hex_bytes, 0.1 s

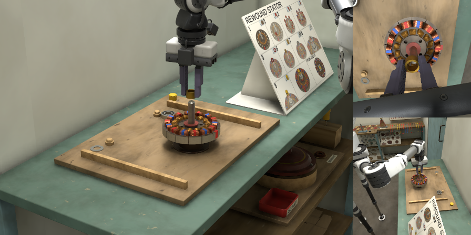R 33 497 1305, 0 100 0, 92 0 -38, 22. Base. Camera 656, 0 40 92, 100 0 0

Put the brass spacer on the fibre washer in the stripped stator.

7E280A81B800800800FF7800800800
